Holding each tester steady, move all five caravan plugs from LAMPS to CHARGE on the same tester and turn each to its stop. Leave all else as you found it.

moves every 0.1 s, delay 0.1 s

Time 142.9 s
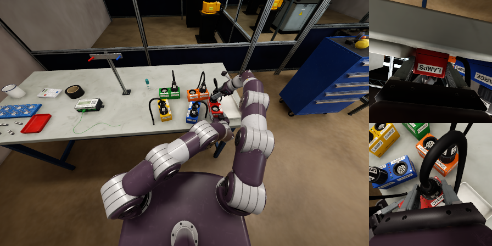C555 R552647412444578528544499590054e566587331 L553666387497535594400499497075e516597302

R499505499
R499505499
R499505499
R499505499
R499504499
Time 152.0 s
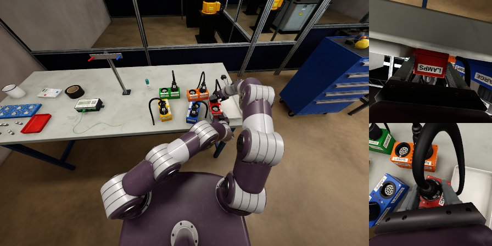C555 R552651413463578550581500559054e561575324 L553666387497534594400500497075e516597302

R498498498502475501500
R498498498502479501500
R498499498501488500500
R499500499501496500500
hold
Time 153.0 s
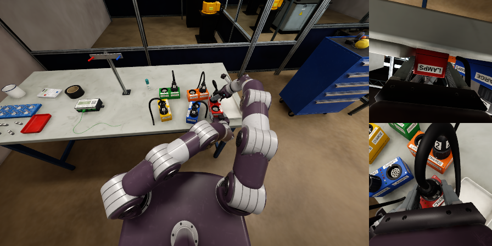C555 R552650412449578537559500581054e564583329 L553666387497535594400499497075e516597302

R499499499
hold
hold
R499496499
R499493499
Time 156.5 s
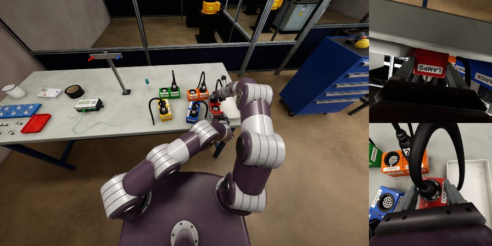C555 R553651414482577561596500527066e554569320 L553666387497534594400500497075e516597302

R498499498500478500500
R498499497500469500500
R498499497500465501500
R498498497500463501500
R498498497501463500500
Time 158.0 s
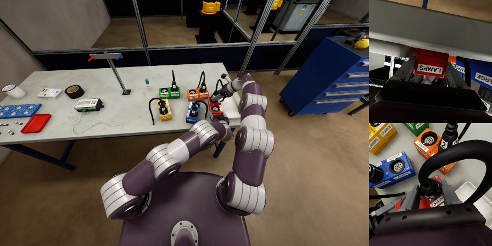C555 R552651413446577534553500585054e565586330 L553666387498534594400500498075e516597303

R500501500499527499500
R500502500499527499500
R501502500499527500500
R501502500498527500500
R501502500498527500500
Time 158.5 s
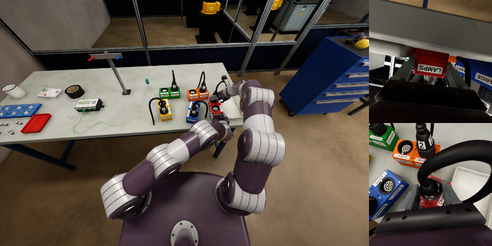C555 R553651413469577556587499548054e559573322 L553666387498534594400500498075e516597303

R501502500498527500500
R501501500498525501500
R500501500499522501500
R500500500499514501500
hold
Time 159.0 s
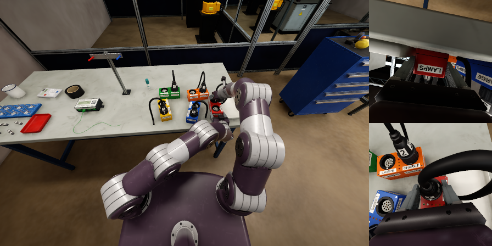C555 R554651413491577563599500515054e553568320 L553666387499534594400500499075e516596303

hold
R499500499500504501500
hold
hold
R499500499500509501500
R500500499499513501500
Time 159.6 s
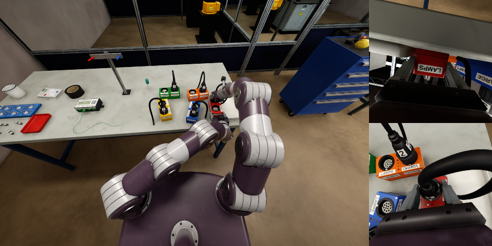C555 R554652413492577563599499513054e552567321 L553666387499534594400500499075e516596303

hold
R500500498500506502500
R500500497500505502500
hold
hold
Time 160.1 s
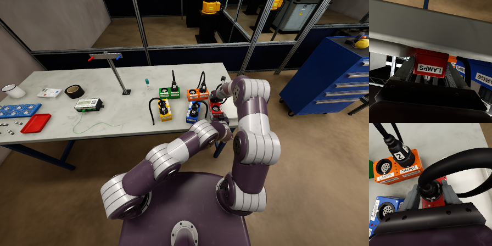C555 R554651414497577563600499506054e551566321 L553666387499534594400500499075e516596302

R499499499500500500500 L499499499500500500500
hold
hold
hold
R499499499
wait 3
R499499499500500500522 L499499499500500500512
hold
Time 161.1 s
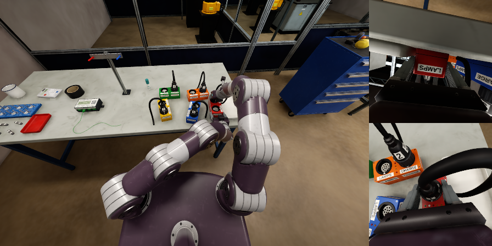C555 R554651413497577563600499506054e551566321 L553666386499534594400500499075e516596302

hold
hold
hold
R500492493500503501500 L499492493500499500500
R499482485500504502500 L499482485
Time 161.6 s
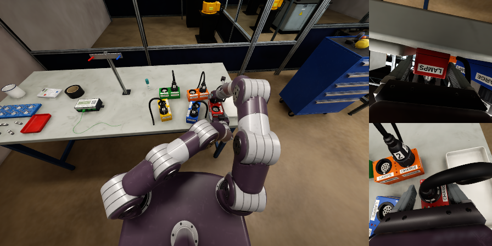C555 R554651413497577563600500505076e551564320 L553666386499534594400500499087e516595302

R496471478499500502500 L499476475502502500500
R493464475498496502500 L497476468504507500500
R489461477498494503500 L495478465507512501500
R485461479498492504500 L492481465509515502460
R482463482498491504500 L486483470510516502460
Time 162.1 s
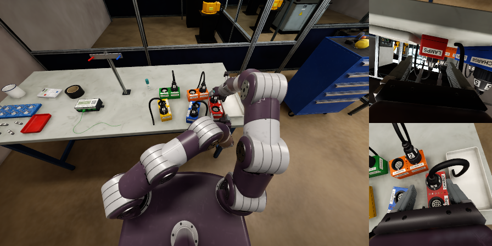C555 R551634402491578562599504509076e550551308 L552654371511527596401498512087e514579294

R479466484498491504500 L480482476510515503460
R476470487499491503500 L472480484508513504460
R474476489500492502500 L464477493506512504460
R473482491501493501500 L457476502504510504460
R473486493502494501500 L454476508502508504477
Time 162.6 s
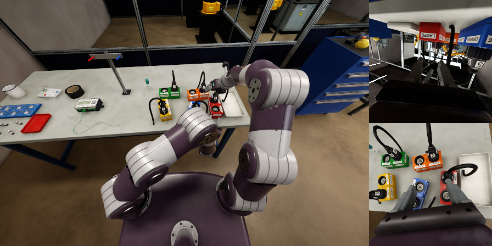C555 R539619395478578559597509524076e547544299 L538643362535516592408489537008e502567297

R474490494503495500500 L454476512501507504500
R475493494503496500500 L453476514500506504500
R475495494503496500500 L453477516500505504500
R476497495503497499500 L454478517500504504500
R477499495503497499500 L454478519500504504500
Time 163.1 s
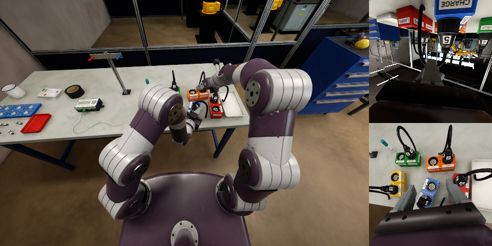C555 R526615393473575561594507532076e544542295 L514632369544519588414482548000e478553303

R477500494502496500500 L454479519499505504500
R476501494502496500500 L454480519499505504500
R476502494503496500500 L455480519500505504500
R476504493503496500500 L455481520501506504500
R475506492502496500500 L455483521501507505500
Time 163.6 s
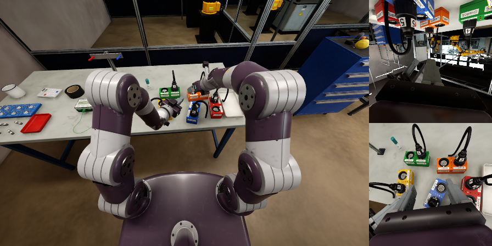C555 R513617390470572562592505539076e540543294 L490621379551523583420477556000e455545301

R474508492502496500500 L455487522500507505500
R473509492502496500500 L454490522500507505500
R471512490502495501500 L455495523501508505500
R470514490502495501500 L456502523501509506500
R470517490503495501500 L459511522501508506500
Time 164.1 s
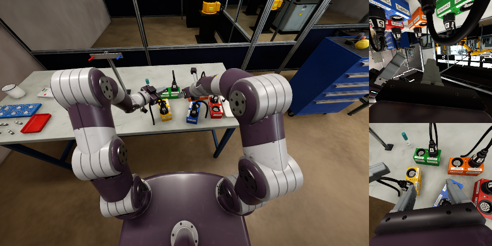C555 R498622386465570563589503546076e535547294 L465616392561527574432469567000e439549306

R469519489503495500500 L462519521501507506500
R470520489503495500500 L470526520501507506500
R471521490503496501500 L476533519501506506500
R471521490503496501500 L485539518502504505500
R472521490503496501500 L493543516503503505500
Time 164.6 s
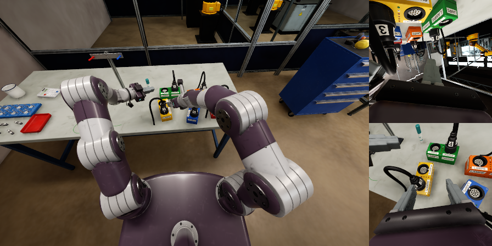C555 R482634381460566563585501553076e530559292 L447630403568533566446462575000e428566319

R476518492502496501500 L500540513503501504500
R483513494502497501500 L505532508503499503500
R490507495501498501500 L506520504
R497502497
L503500499
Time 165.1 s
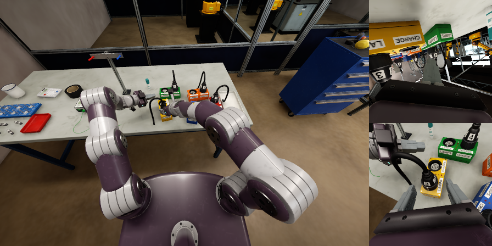C555 R472641378457564563582500557076e527568291 L447647409567534566449456574000e427577326

hold
hold
hold
L502499499
R502499500 L503499499
hold
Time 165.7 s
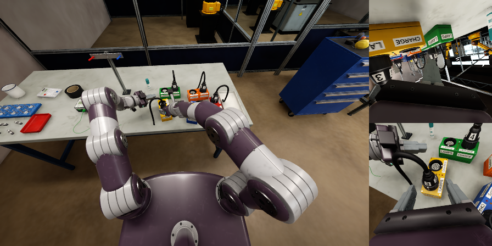C555 R472641378456564563582500557076e527568292 L447647409567534566449456574000e427577326

R502499499
hold
hold
R498504502 L504505500
R494509506500501501500 L507511501
R491514509 L509515502
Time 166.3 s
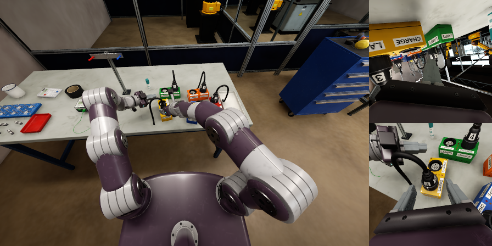C555 R471643380456564563582500557076e526570293 L448649409567534566449456574000e427579327

R490515510500501501500 L509514503501500501500
R491513510 L507511503
R492510509501501500500 L505508502
R494507507 L503511500
R497505505 L502514499
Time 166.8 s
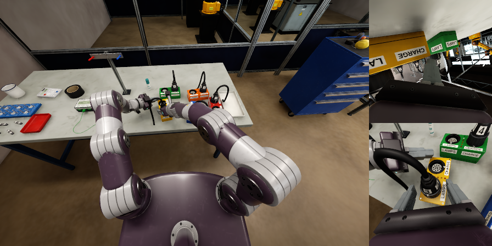C555 R466650385457564564583500555076e522577299 L452656411566534567449455574000e429584329

R499502503 L501513499499500500500
hold
hold
R500500501500500500460
R500500501500500500460
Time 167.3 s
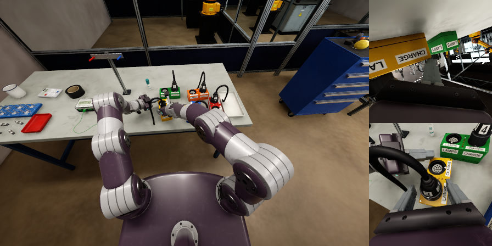C555 R465651387457564564583500555076e521578301 L451656412567531567449454573000e428586331

R500500501500500500460
R500500501500500500490
R500500501500500500490
R500500501500500500490
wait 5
R500500502
R499501503
hold
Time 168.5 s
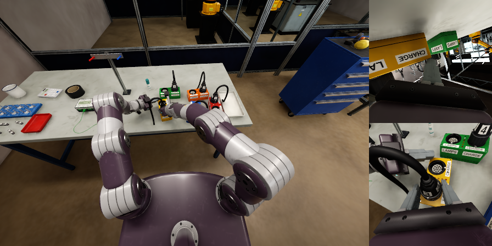C555 R465651387457564564583500555054e521578301 L451656412567531567449454573000e428586331

hold
R498500503500491500500
R498500502500481501500
R496500500500473501500
R495499499500469500500
